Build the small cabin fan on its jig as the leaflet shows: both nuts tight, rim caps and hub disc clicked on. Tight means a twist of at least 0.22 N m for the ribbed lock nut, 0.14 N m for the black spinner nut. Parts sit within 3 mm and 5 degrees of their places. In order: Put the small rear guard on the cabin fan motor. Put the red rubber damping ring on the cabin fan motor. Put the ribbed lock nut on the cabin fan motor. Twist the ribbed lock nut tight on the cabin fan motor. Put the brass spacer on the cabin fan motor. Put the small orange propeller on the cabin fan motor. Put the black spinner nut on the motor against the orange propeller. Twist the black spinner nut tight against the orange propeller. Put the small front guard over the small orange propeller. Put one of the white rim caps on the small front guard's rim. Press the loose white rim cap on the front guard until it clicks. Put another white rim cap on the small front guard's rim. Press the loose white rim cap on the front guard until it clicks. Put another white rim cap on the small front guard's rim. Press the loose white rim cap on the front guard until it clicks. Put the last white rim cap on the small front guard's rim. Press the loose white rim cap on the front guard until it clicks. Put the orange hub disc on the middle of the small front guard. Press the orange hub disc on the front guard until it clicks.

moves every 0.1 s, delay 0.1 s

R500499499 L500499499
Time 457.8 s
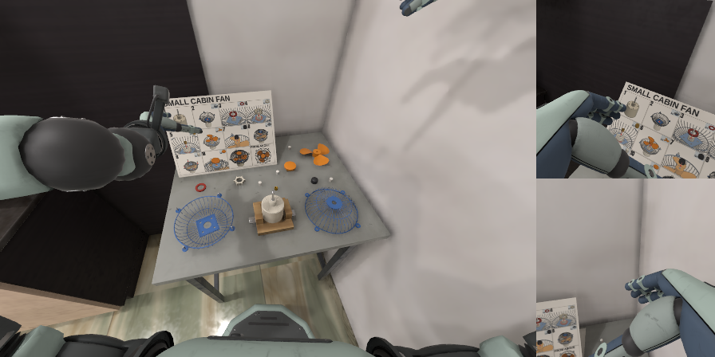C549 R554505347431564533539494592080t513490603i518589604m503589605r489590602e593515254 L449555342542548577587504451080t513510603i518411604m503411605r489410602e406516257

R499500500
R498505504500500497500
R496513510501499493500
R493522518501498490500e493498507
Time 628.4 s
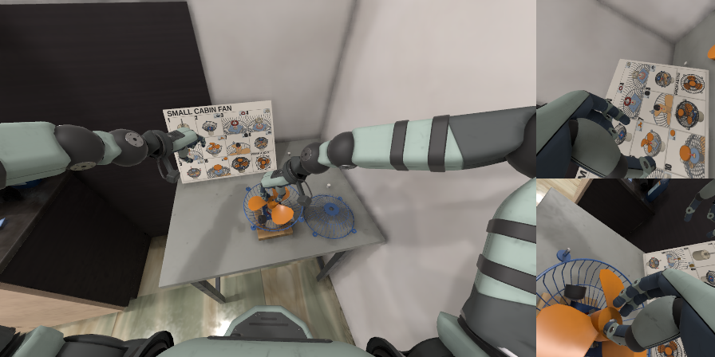C549 R503609328500600499410501544017t513524604i520555605m505554605r492534556e575525284 L447585353500591541447535423030t513491604i513432605m505463562r492466556e403519259

R499500500500556499500
R499500500501554499500t500498500i500503500m500503500
R499499500501545500500t500494500i500506500m500506500
R500499500501531500500i500506500m500506500
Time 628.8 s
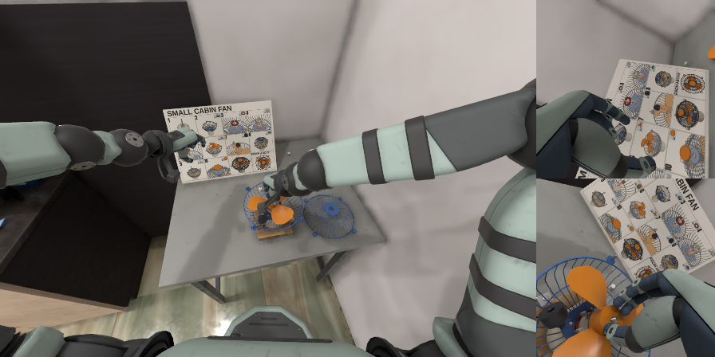C549 R503609328500600499466501594020t512523604i520556605m505556605r492534556e560516279 L447585353500591541447535423030t513491604i513431605m505463562r492466556e403519259

R501499499500507500500
R502500499500483500500
R503500499500463501500
R502500499500450501500e555519514
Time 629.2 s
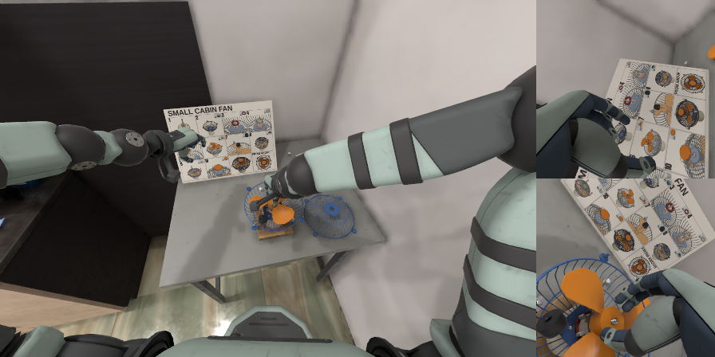C549 R503609328501600499466501594030t512518604i520561605m505561605r492534556e555515278 L447585353501591541447535423030t513491604i513431605m505463562r492466556e403519259

R501499499500444501500
R500499499500444501500
R500499499500444501500
R501499498500443501500
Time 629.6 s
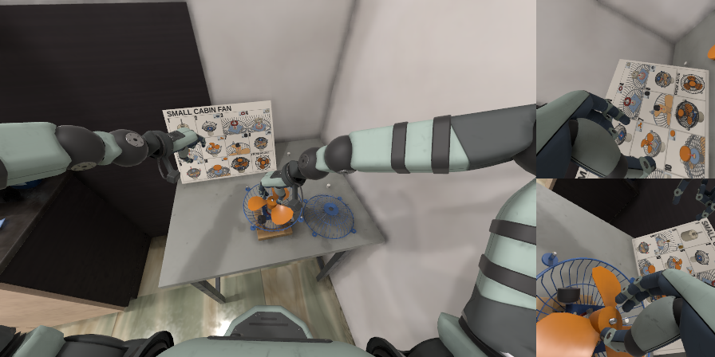C549 R503609328500600499409501542030t512518604i520561605m505561605r492534556e573523283 L446585353500591541447535423030t513491604i513431605m505463562r492466556e402519259

R501499498500444501500
R501500499500444501500
R501500499500444500500
R501500498500446500500t500501500i500499500m500499500
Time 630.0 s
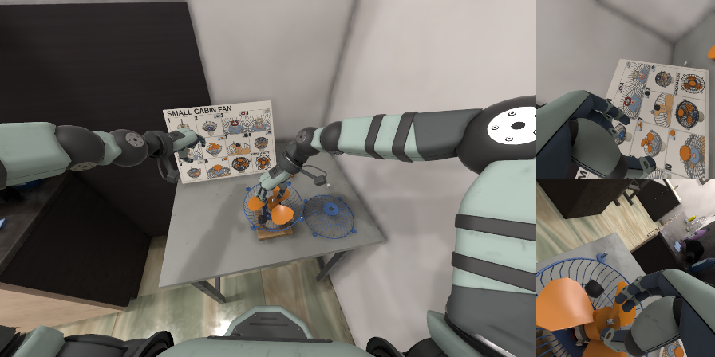C549 R503609328500600500408500462030t512518604i520561605m505561605r492534556e569529290 L447585353500591541447535423030t513491604i513432605m505463562r492466556e402519259

R501499498500456500500t500504500i500496500m500496500
R501499498499470500500
R502499498500494500500t500504500i500495500m500495500
R502500498500517500500t500503500
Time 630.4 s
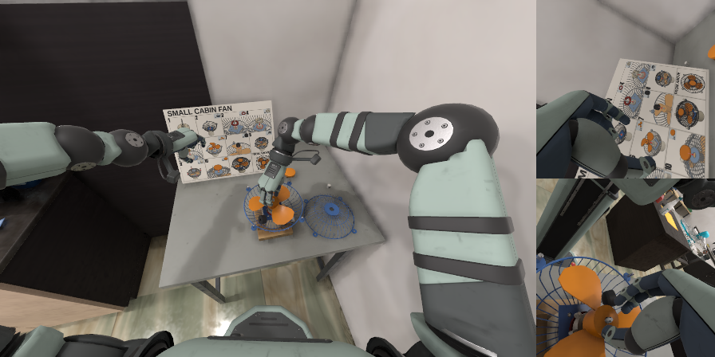C549 R503609328500600499442500419024t513521604i520557605m505557605r492534556e555534295 L447585353501591541447535423030t513491604i513432605m505463562r492466556e403519259

R502499498500538500500i500499500m500499500r500500499
R501499499500550500500t501506499i500497499m500497499r500500498e540492488
R500499499500555500500t500501500i500499500m500499500r500500499
R500499499500556499500t500501500i500499500m500499500
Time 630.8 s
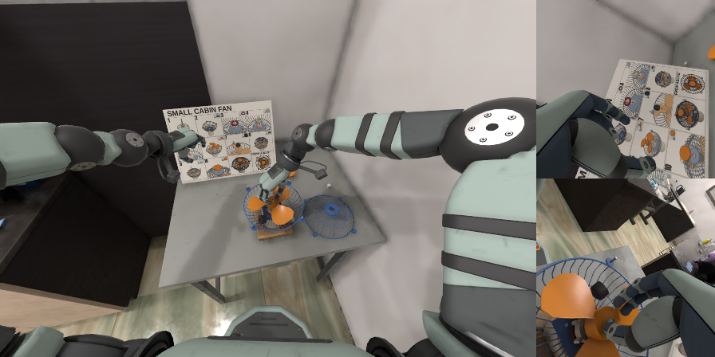C549 R503609328500600499407500464016t513525604i520554605m505554605r492534555e566530292 L447585353500591541447535423030t513491604i513431605m505463562r492466556e403519259

R500499499500556499500t500505499i500497499m500497499r500500499
R499499500501556500500t500499500i500501500m500501500r500500501
R499499500501556500500t500498501
R500499500501555499500i500502501m500502501e479482489
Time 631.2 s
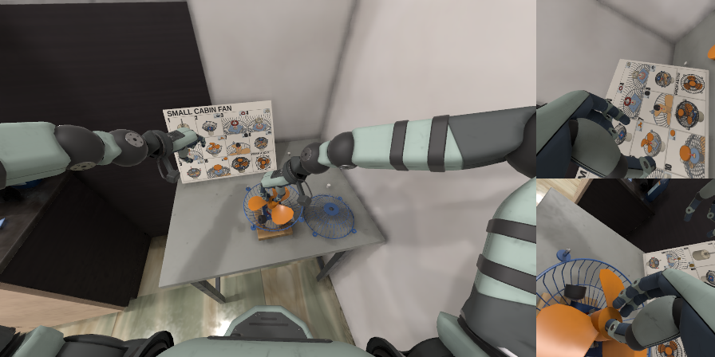C549 R503609328500600499410501544014t513527603i520553605m505553604r492534555e575525284 L447585353500591541447535423030t513491604i513431605m505463562r492466556e402519259

R500500500500555499500
R499500500500554500500t500497500i500502500m500503500
R499499500501545500500t500494500i500506500m500506500
R500499499501533500500t500494500i500506500m500506500
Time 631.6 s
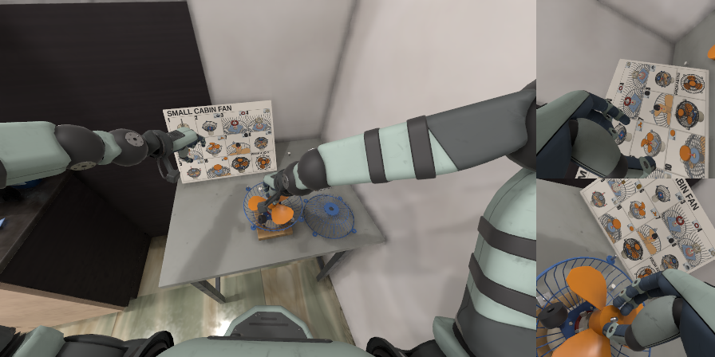C549 R503609328500600499473501596022t513522605i520557605m505557605r492534556e556515279 L447585353500591541447535423030t513491604i513431605m505463562r492466556e403519259

R501499499501518500500
R502500499500507500500
hold
hold
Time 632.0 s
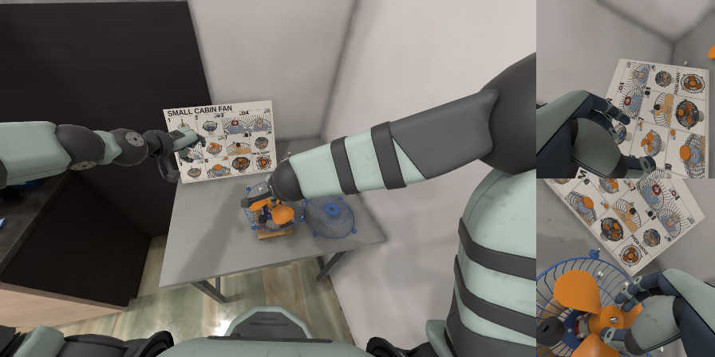C549 R503609328500600500489500599030t513518605i520561605m505561605r492534556e550514278 L447585353500591541447535423030t513491604i513431605m505463562r492466556e403519259

R500500499500488500500
R500499499500475500500
R502500499500461500500
R502500499500450501500
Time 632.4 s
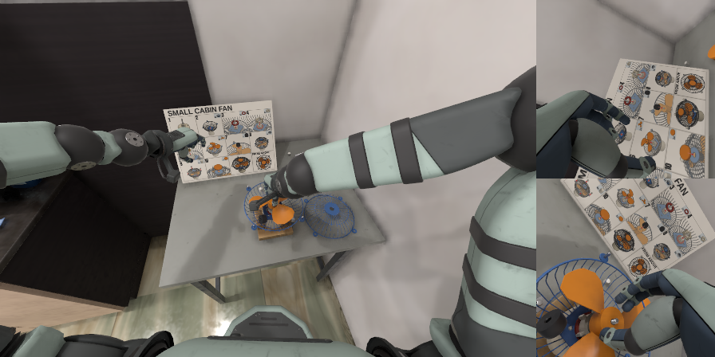C549 R503609328501600499466501594031t513518605i520561605m505561605r492534556e556515279 L447585353501591541447535423030t513491604i513432605m505463562r492466556e403519259

R502499499500445501500
R502499499500444501500
R501499499500444501500
R500499499500443501500
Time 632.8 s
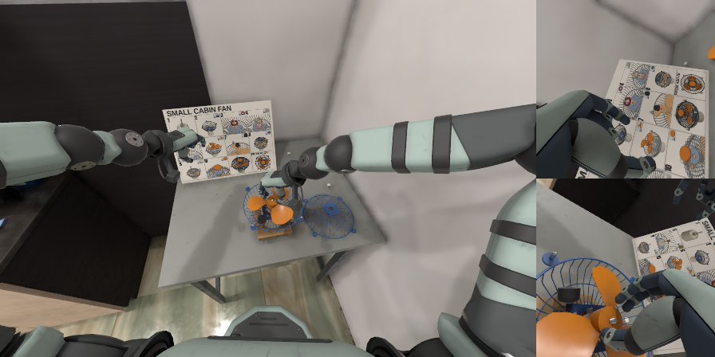C549 R503609328501600499409501542031t513518605i520561605m505561605r492534556e573523283 L446585353500591541447535423030t513491604i513431605m505463562r492466556e402519259

R500499498500444501500
R501500498500444501500
R502500498500444500500
R502500499500446500500t500503500i500498500m500499500
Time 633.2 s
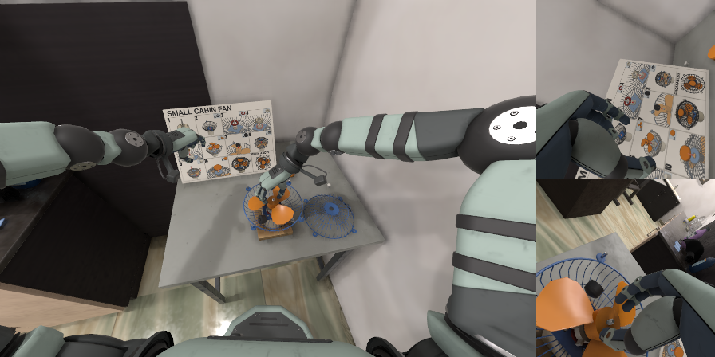C549 R503609328500600500408500462031t513518605i520561605m505561605r492534556e569529290 L447585353500591541447535423030t513491604i513431605m505463562r492466556e403519259

R501499498499455500500t500506500i500495500m500495500
R501499498499470500500
R501500498500494500500i500496500m500495500
R501500498500518500500t500503500m500499500
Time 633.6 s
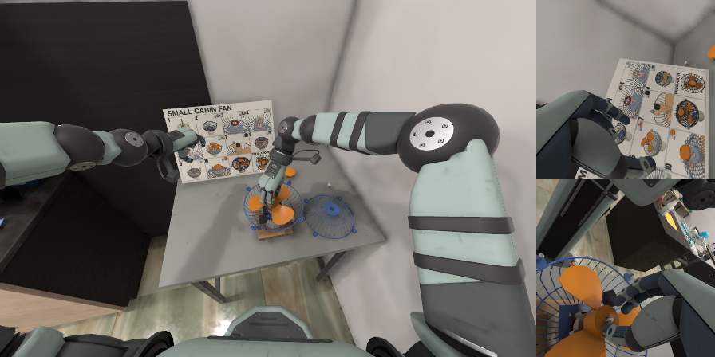C549 R504609328500600500442500419021t513523605i520557605m505557605r492534556e555534295 L447585353501591541447535423030t513491604i513431605m505463562r492466556e403519258

R502499498500538500500t500507498i500497499m500497499r500500498e533493493
R501499499500550500500t500501500i500499500m500499500r501500500
R501499499501555499500t500499500r500500501
R500499499500555499500r500500501
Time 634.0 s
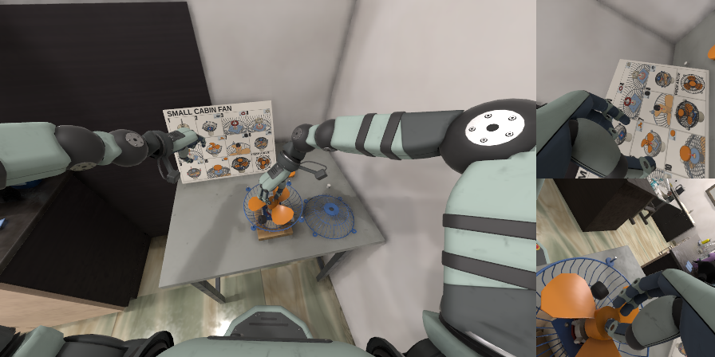C549 R503609328500600499407500464015t513527604i520554605m505555605r492534555e566531292 L447585353500591541447535423030t513491604i513431605m505463562r492466556e403519259

R499499499500555500500e523490483
R499499500501556500500
R500499500501556499500
R500499500501556500500
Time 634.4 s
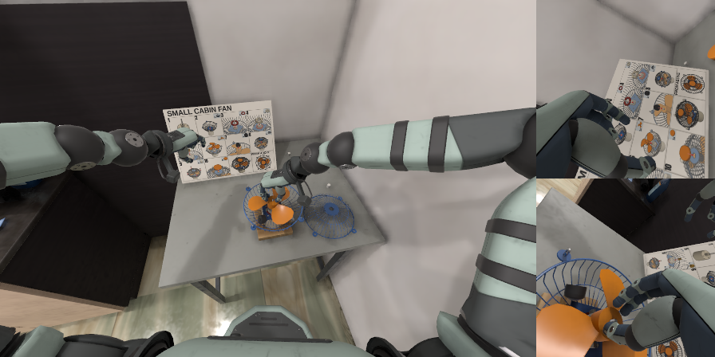C549 R503609328501600499410501543018t513524604i520555605m505555605r492534556e575525285 L446585353500591541447535423030t513491604i513431605m505463562r492466556e402519259

R499499500500556500500
R499499500500554500500t500498500i500502500m500502500
R499500500501545499500t500494500i500505500m500505500
R500500500501531500500t500493500i500506500m500506500e463495497
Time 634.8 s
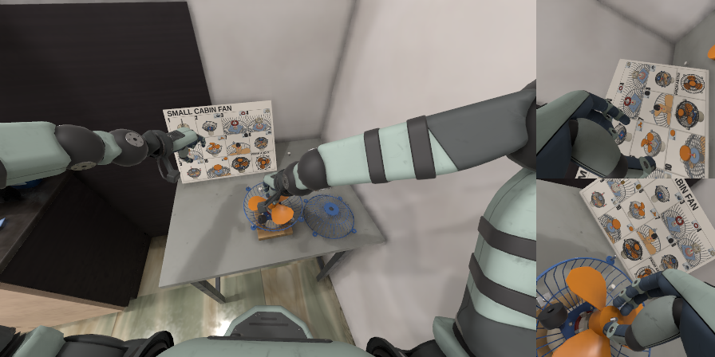C549 R503609328500600499467501594019t513523604i520555605m505556605r492534556e561516280 L447585353500591541447535423030t513491604i513431605m505463562r492466556e403519259

R501499499500506500500t500495500
R502500499500483500500
R503500499500463501500i500501500
R502500499500450501500
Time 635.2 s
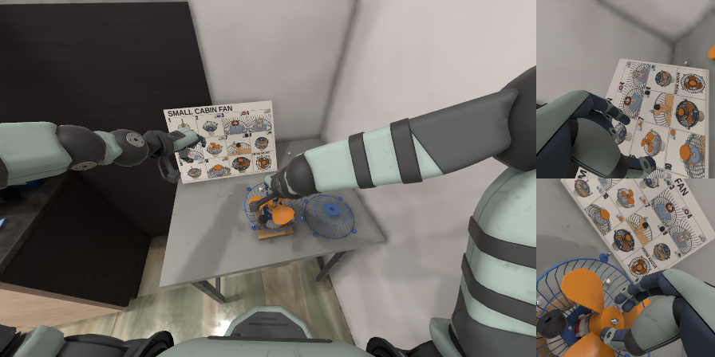C549 R503609328500600499457501591030t512518604i520561605m505561605r492534556e562517280 L447585353500591541447535423030t513491604i513431605m505463562r492466556e403519259

R501499499500445501500
R500498499500444501500e534525513
R500498499500444501500
R501499499500443501500
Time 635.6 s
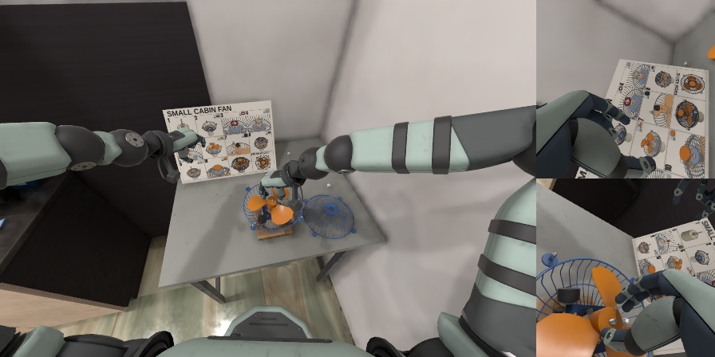C549 R503609328501600499409501542031t512518604i520561605m505561605r492534556e574523283 L446585353500591541447535423030t513491604i513432605m505463562r492466556e402519259

R501499499500443501500
R501500498500444501500
R501500498500444500500
R501500498500446500500t500502500i500498500m500498500
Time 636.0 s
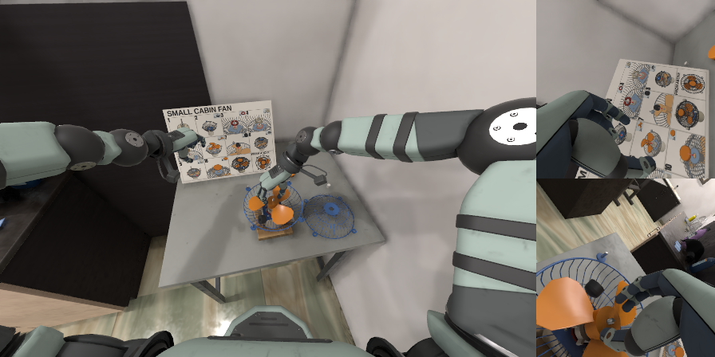C549 R503609328500600500408500462031t512518604i520561605m505561605r492534556e570530290 L447585353500591541447535423030t513491604i513431605m505463562r492466556e403519259

R501499498500456500500t500505500i500495500m500495500
R501499498499470500500
R502499498499494500500t500504500i500495500m500496500
R502500498500517500500t500503500i500498500m500499500
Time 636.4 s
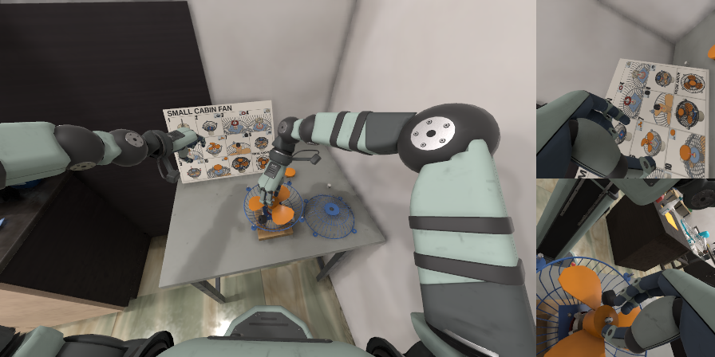C549 R503609328501600499442500419022t513522604i520557605m505557605r492534556e555534295 L447585353501591541447535423030t513491604i513431605m505463562r492466556e403519258

R502499499501538500500t501507498i500496499m500497499r500500498
R501499499500550500500t500501500i500499500m500499500r499500500e541492488
R500499499500555500500t500502500i500498500m500498500r500500499
R500499499500555499500t499497501i500501501m500500501r500500501
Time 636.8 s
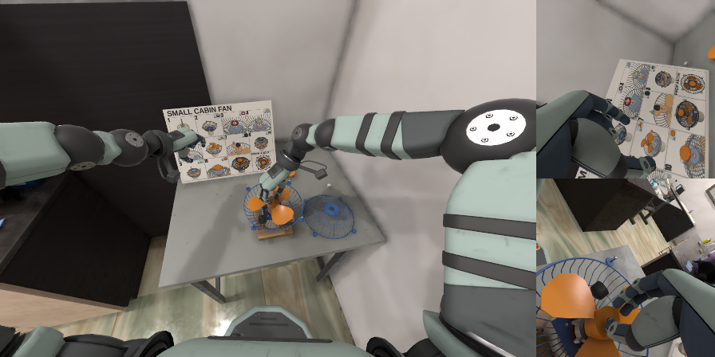C549 R503609328500600499407500464016t513526604i520554605m505554605r491534555e566531292 L447585353500591541447535423030t513491604i513431605m505463562r492466556e403519259

R499499499501556499500i500501500
R499499499501556500500t500499500e511488485
R499499500501556500500
R500499501500556500500
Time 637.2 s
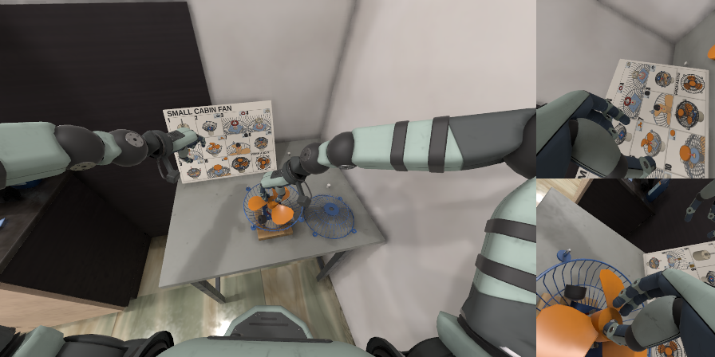C549 R503609328501600499410501543018t513524604i520554605m505554606r492534555e576526285 L447585353500591541447535423030t513491604i513431605m505463562r492466556e403519259

R500500500500556500500
R499500500501554499500t500498500i500502500m500502499
R499499500501545499500t500494500i500505500m500506499
R500499499501533500500t500493500i500506500m500507500
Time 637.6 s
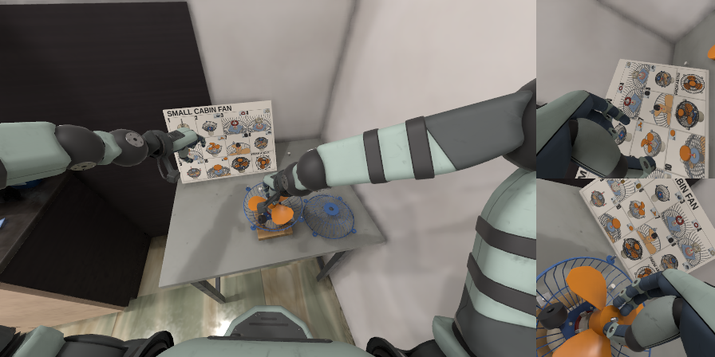C549 R503609328500600499467501594019t513523604i520555605m505555605r492534555e561517280 L447585353500591541447535423030t513491604i513431605m505463562r492466556e403519259

R501499499500518500500
R502500499500506500500
hold
R501500499
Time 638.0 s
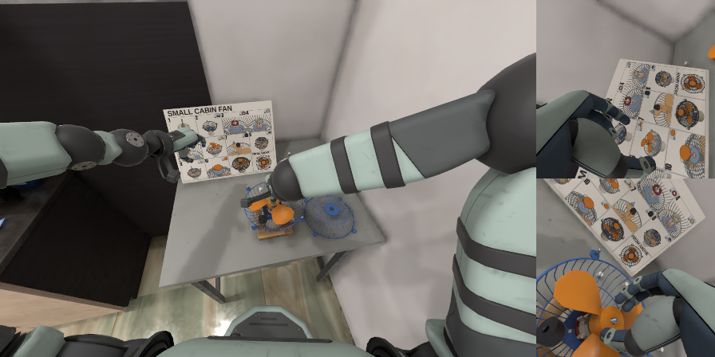C549 R503609328500600500489500599031t513517604i520561605m505561605r492534555e551515278 L447585353500591541447535423030t513491604i513431605m505463562r492466556e403519259

R500499499500498500500
R500499499500489500500
R501500499500476500500
R502500499500461501500e548513510
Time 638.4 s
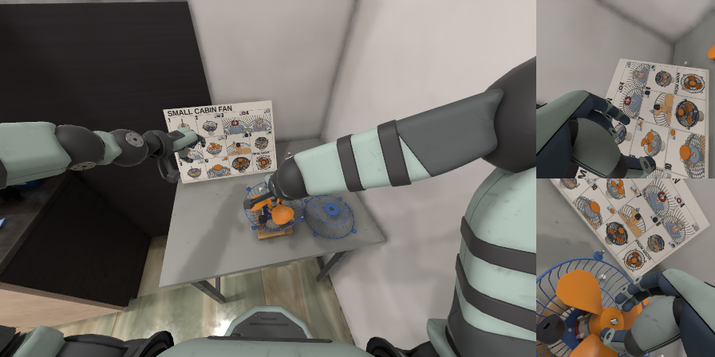C549 R503609329500600500478501598031t513517604i520561605m505561605r492534555e553515279 L447585353501591541447535423030t513491604i513431605m505463562r492466556e403519259

R502499499500450501500
R502499499500445501500
R501499499500444501500
R500499499500444501500
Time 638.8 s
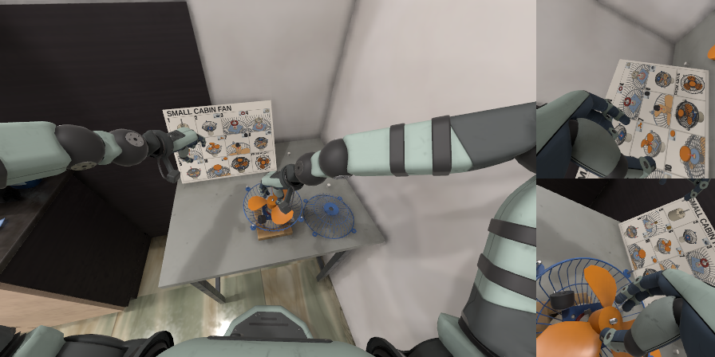C549 R503609328501600499419501559031t513517604i520561605m505561605r492534555e571521282 L446585353500591541447535423030t513491604i513431605m505463562r492466556e402519259

R500499498500444501500
R501499498500444501500
R502500499500444501500
R502500499500444500500
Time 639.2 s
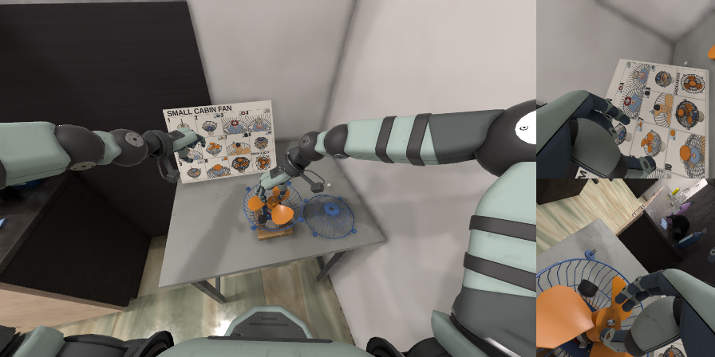C549 R503609328500600500402500481031t513517604i520561605m505561605r492534555e573528288 L447585353500591541447535423030t513491604i513431605m505463562r492466556e403519259

R501499498500446500500t500502500i500499500m500498500
R501499498500455500500t500505500i500495500m500495500
R501500498499469500500m500495500
R501500498499494500500t500504500i500495500m500495500
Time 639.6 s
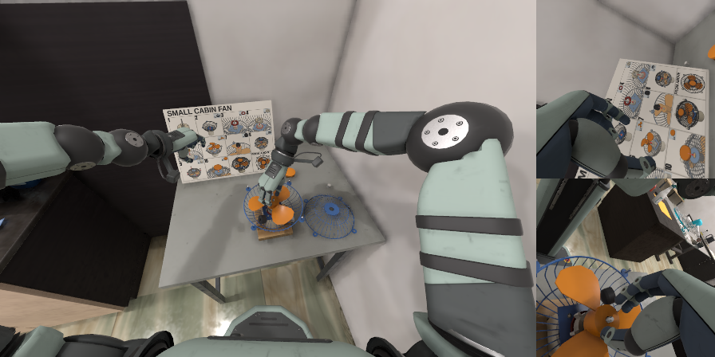C549 R503609328500600500438500422026t513520604i520558605m505559605r492534555e558533295 L447585353500591541447535423030t513491604i513431605m505463562r492466556e403519258

R501499498500518500500t500500501i500499500m500499500
R502499498501538500500t500504499i500498499m500497499r500500499e534494493
R502499499501550500500t500500501i500499500m500499500r500499500
R501499499500555500500t500502500m500499500r500499500
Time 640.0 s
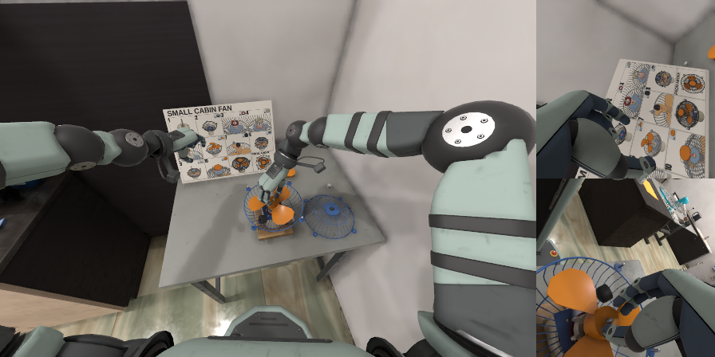C549 R503609328500600500416500446019t513523604i520555605m505555605r492534555e562532294 L447585353500591541447535423030t513491604i513431605m505463562r492466556e403519258

R499499499500556500500t500505499i500498500m500498499r500500499
R499499499500556499500t500502499i499500500m500499500r500501500
R499499500500555499500t500499500i500501500m500501500
R500499500500556500500t500498501m500501501r500500501
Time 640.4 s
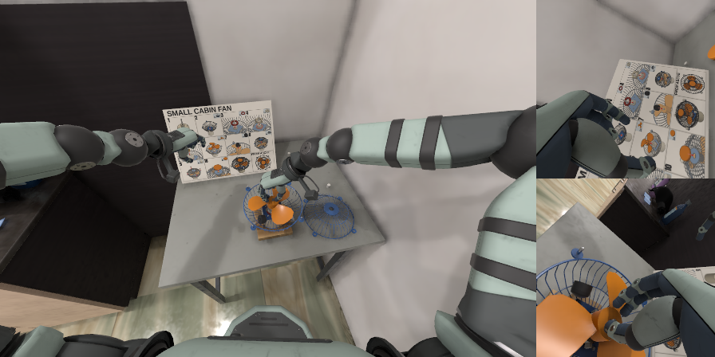C549 R503609328501600499403501524015t513526604i520554605m505554605r492534555e575528287 L447585353500591541447535423030t513491604i513431605m505463562r492466556e402519259

R500499500501556500500
R500499500501556499500e462480492
R499499500501554499500t500498500i500501500m500502500
R499499500501545500500t500495500i500505500m500505500
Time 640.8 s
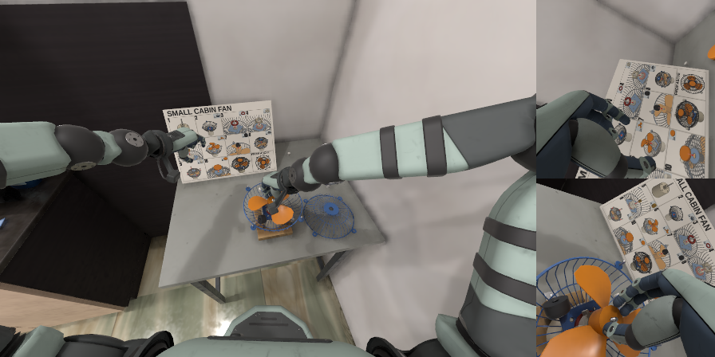C549 R503609328500600499459501591019t513524605i520555605m505555606r492534556e562518281 L447585353500591541447535423030t513491604i513431605m505463562r492466556e403519259

R500500500501531500500t500494500i500506500m500506500
R501500499500506500500
R502500499500483500500
R503500499499463501500
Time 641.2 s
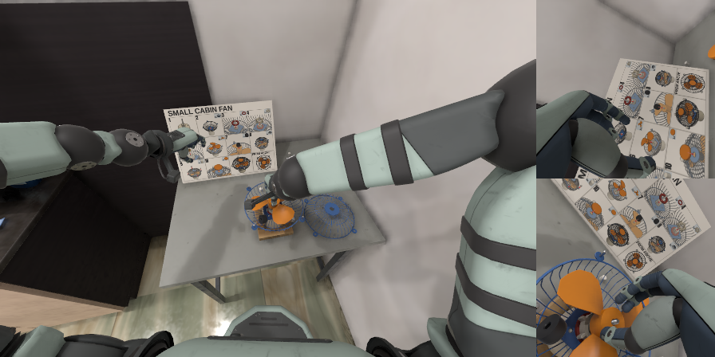C549 R503609329500600500477500597029t512519605i520561605m505560606r492534556e555516280 L447585353501591541447535423030t513491604i513431605m505463562r492466556e404519259

R502500499499450501500
R501499499500445501500
R500499499501444501500
R500498499500444501500
